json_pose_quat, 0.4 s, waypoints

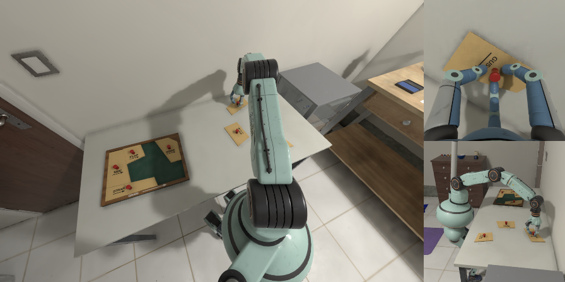R 442 -483 24, 1 0 -100, 3 100 0, 32, tips 0 -23 146, 21 12 147, -21 12 146. Base. Camera 25 161 680, 40 -38 -83, -69 -72 0
{"arm": {"position": [0.442, -0.483, 0.024], "rotation": [0.003, 0.017, 1.000, -0.002], "gripper": 0.032, "thumb": [0.000, -0.023, 0.146], "index": [0.021, 0.012, 0.147], "middle": [-0.021, 0.012, 0.146]}, "base": [0.000, 0.000, 0.000]}

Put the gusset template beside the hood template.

{"arm": {"position": [0.443, -0.483, 0.023], "gripper": 0.016, "thumb": [0.000, -0.014, 0.146], "index": [0.014, 0.008, 0.147], "middle": [-0.014, 0.008, 0.146]}}
